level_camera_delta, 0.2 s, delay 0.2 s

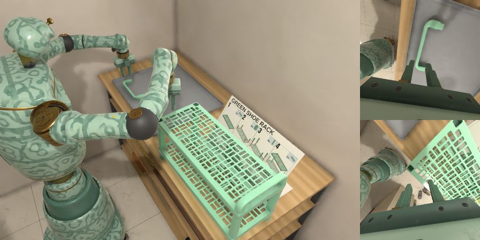R -61 698 832, -1 100 -1, 100 1 5, 42. L -323 894 1367, 1 100 1, 85 -2 53, 30. Base. Camera 1825, -1 68 73, 100 1 0

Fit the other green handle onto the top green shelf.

R500500500 L503579496501500500500 B500500500
